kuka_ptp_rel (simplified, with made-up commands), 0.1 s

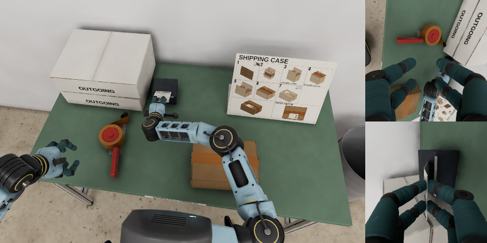R joints 91 3 -115 67 -150 69 106, 699 -38 128, 88 -23 -42, -41 11 -91, 0, tips 18 -5 130, 19 5 130, -19 4 131, -19 -5 130. L joints 127 86 -86 131 -75 89 46, 397 272 342, 50 -20 -84, 86 0 51, 28, tips 19 22 131, 19 -22 131, -19 -23 131, -19 22 131. Torso joints 615. Base. Camera 32 -37 1062, 50 -7 -86, -19 -98 -2

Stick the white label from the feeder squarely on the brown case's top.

R: PTP_REL {A1 1.72, A2 0.79, A3 0.89, A4 2.03, A5 1.16, A6 1.28, A7 -0.84}
L: GRIP(28.0)
